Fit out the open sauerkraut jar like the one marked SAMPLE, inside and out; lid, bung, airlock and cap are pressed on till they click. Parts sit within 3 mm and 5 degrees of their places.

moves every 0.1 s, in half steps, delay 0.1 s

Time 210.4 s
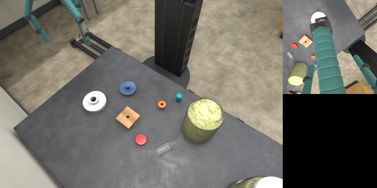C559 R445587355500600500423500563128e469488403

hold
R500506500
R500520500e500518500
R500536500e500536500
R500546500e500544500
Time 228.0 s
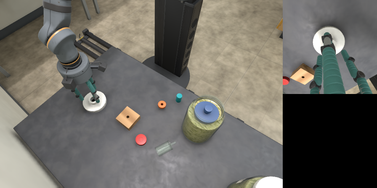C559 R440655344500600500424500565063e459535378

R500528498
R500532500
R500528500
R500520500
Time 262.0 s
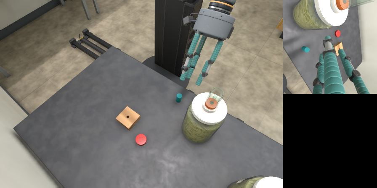C559 R533622338468580450491445417045e529517401

R490534510517518475500
R488536510519520475500
R490538510521520478500
R492540509521520478500
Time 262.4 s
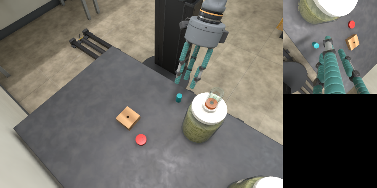C559 R531630341479592466469460414045e523517396

R494540511521522478500
R494540511520522480500
R494544509522522482500
R497544505522520482500
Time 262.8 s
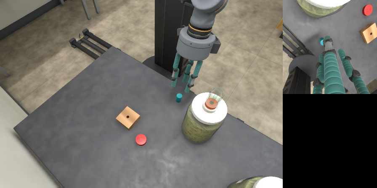C559 R530639343489598483449480416045e520519386

R499542504520518484500
R499538504515514489500
R499532504507508493500
R500522502
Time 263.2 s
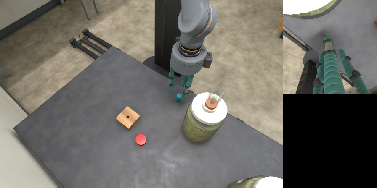C559 R529649344499600499437499423045e517527376

hold
R500500500500500500500
hold
hold
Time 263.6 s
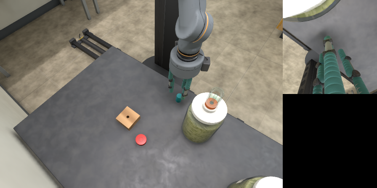C559 R529651344500600500436499423045e517528376

R504510501
R508520500
R506528499
R502532498
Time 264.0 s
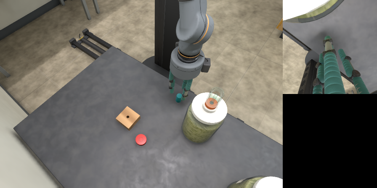C559 R530653344500600500436500423045e518530375

R502528498
R502520500
R500510500
R500502500
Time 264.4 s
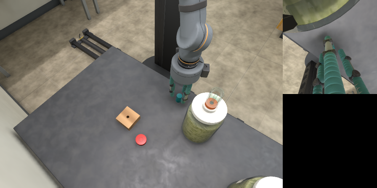C559 R530659344500600500436500423045e519534373

hold
R500500500502502500464
R500500500
R500500500500500500500
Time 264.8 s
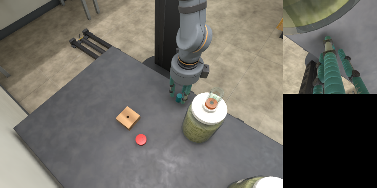C559 R530659344500600500435500424041e519535373

hold
hold
hold
hold
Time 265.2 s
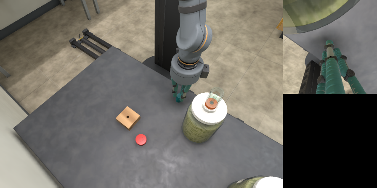C559 R530659344500600500436500424022e519535373

hold
hold
hold
R500482500
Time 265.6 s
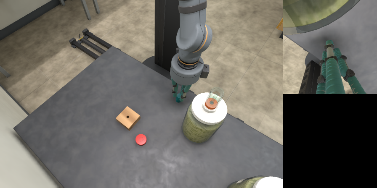C559 R530659344500600500436500424021e519535373

R500458500
R500432500
R500412498
R501400494
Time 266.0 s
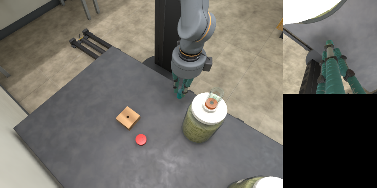C559 R530648343500600499436499423021e518528376

R504398489
R506396483
R509396477
R511398474
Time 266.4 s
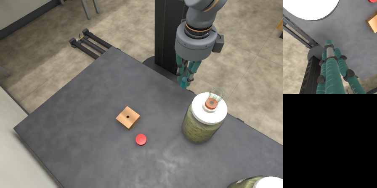C559 R532622340500600500436500423021e515512384

R513400468
R514402460
R518406453
R521412445
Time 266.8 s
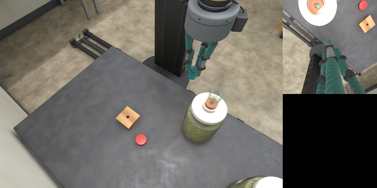C559 R535600331500600500436500423021e517508385

R524418440
R528428432
R531446429
R527476436
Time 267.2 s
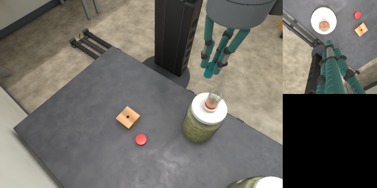C559 R540585319500600501436501423021e522512378

R522506449
R512524470
R502528488
R498518498
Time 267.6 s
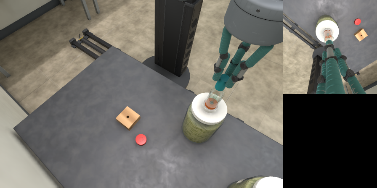C559 R544587310499600501436500423021e531523367

hold
hold
R502508498
R503516496
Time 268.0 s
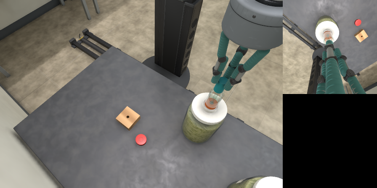C559 R544589310500600500436500423021e530523367

R503524496
R502528498498500500500
R500528500
R498524500
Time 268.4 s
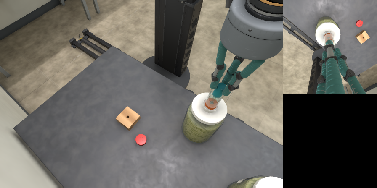C559 R545594310499600500436499423021e530524367

R500518498
R500514500
R500510500
R500504500500500500510
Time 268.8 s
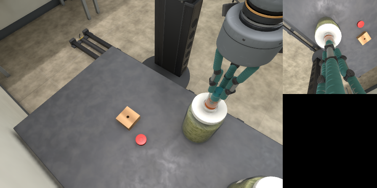C559 R544598310500600499436499423021e529524367

hold
hold
hold
hold
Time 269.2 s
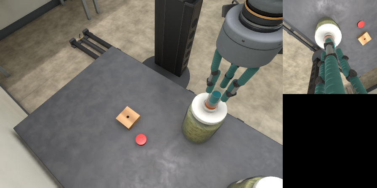C559 R544598310500600500436499423031e529524367

R500500500500500498492
hold
hold
hold
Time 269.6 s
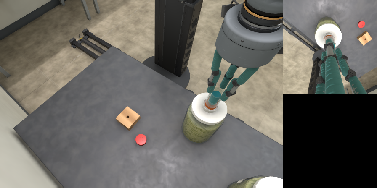C559 R544598310500600500436500423023e528525367

hold
R498482500500500502540
R496466499
R480460498
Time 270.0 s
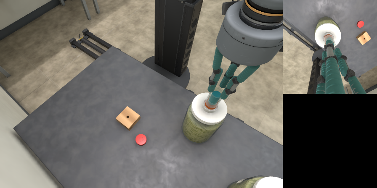C559 R544596310500600500436500423025e529524367

R458468496
R433494490
R417522485
R413544484
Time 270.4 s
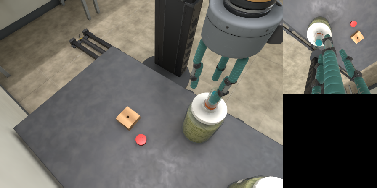C559 R533592308500600499436499423057e525523367

R417554487498500500500
R423560488e442518496
R425566487498500502500
R429572486
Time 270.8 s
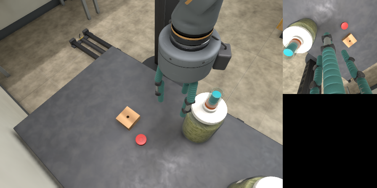C559 R515604305500600499436499423063e512526365

R437576487
R441578490
R445580491496500501500
R449586490
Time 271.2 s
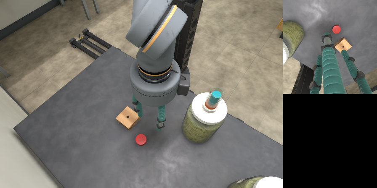C559 R501622303499600499436498423063e503535362

R457590491
R465592491
R473592492
R481586494
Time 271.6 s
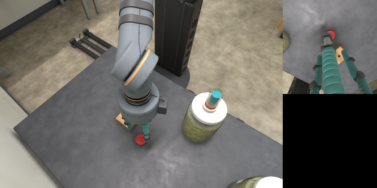C559 R492644301499600498436498423063e496551359

R491574494
R497556495
R498536498
R500518498
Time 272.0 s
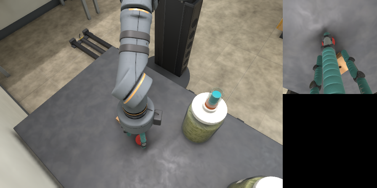C559 R490656301499600498436498423063e496560358

hold
R500500498498500500500
hold
hold
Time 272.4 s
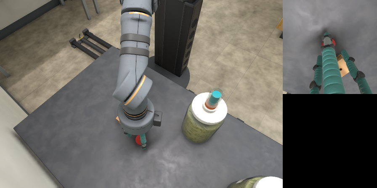C559 R490658301499600497436497423063e496561358

R502510500
R504520501
R504528501
R502532500
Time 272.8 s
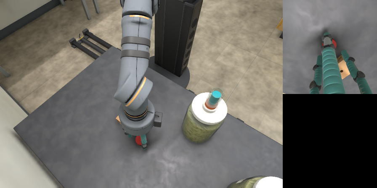C559 R491662301499600497436497423063e496564357

R500528500
R498520500
R500512500
R500504498
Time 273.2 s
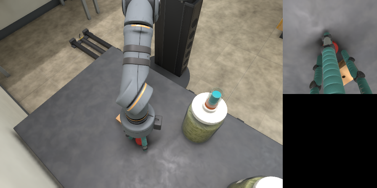C559 R491666301499600497436497423063e497568357

hold
R500500500500500500464
hold
hold
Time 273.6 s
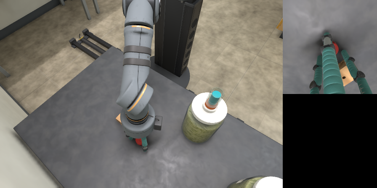C559 R491666301499600496436497423062e497569357

hold
hold
hold
hold
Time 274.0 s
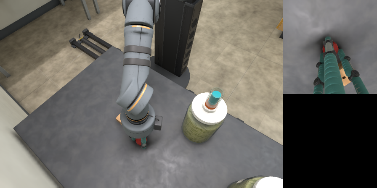C559 R491666301499600496436497423041e497569357

hold
hold
hold
R500480500
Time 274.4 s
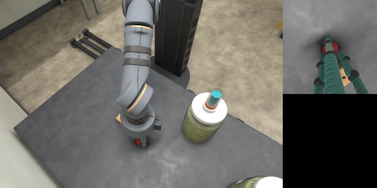C559 R491666301499600497436497423040e497569357

R500458500
R504432501
R507414504
R517400506
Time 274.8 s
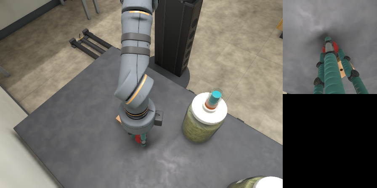C559 R491655301499600496436496423040e496560358

R527398509e509428514
R537398510
R543402511
R549406510
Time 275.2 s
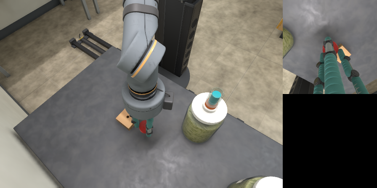C559 R497633302499600495436496423040e498543361

R555408511
R563410513
R567414512
R571418512
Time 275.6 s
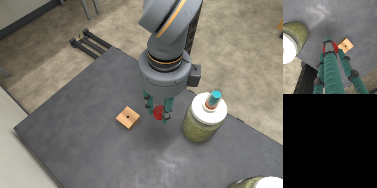C559 R510613305499600496436496423040e505530365

R573422513
R577428514
R583434515
R587444516
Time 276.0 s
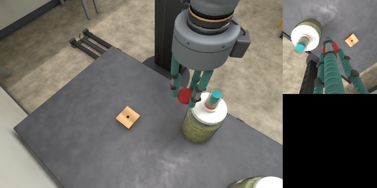C559 R526596307499600496436496423040e515522368

R585460515
R569492512500500500500
R547520508
R524534503
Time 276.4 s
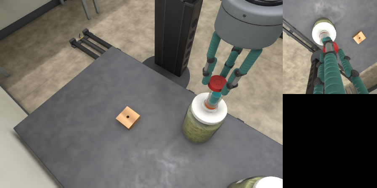C559 R542590311499600496436496423040e526520370

R508532500
R502518500
R500506500
hold
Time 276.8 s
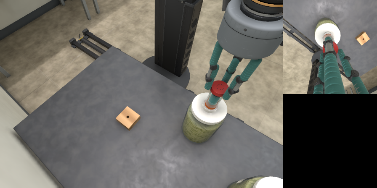C559 R544596311499600496436497423040e528521370

hold
hold
R500504500
R498508498
R499510496
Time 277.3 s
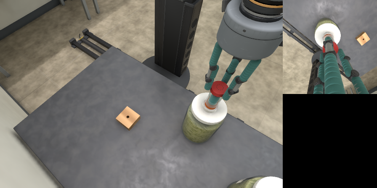C559 R544597311499600496436497423040e527521370

R498510498
R500510500
R500510500
R500510500
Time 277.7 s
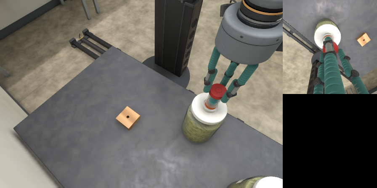C559 R544599310499600496436497423040e527522370

R500510500
R500510500
R500514500
R500520500
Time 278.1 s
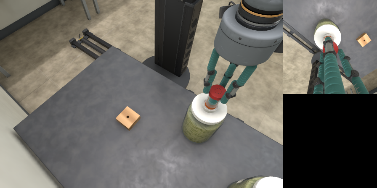C559 R544600310499600496436496423040e527522369

R500522500
R500526500
R498532500
R501504496502500500500
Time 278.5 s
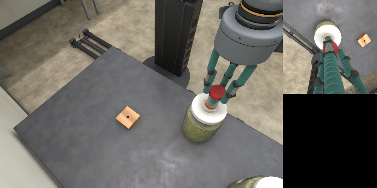C559 R544600310499600495436496423040e527522370

R500502498
hold
hold
hold
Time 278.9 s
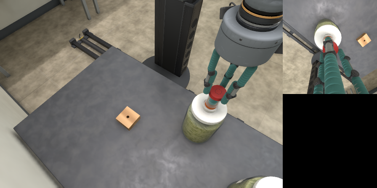C559 R544600310499600496436496423040e527522370

hold
R500500502502500500500
R500498502
hold
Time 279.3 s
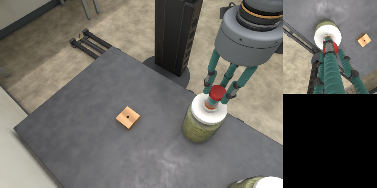C559 R544600310499600496436496423040e527522370

hold
R500496502502500500515
hold
hold
hold
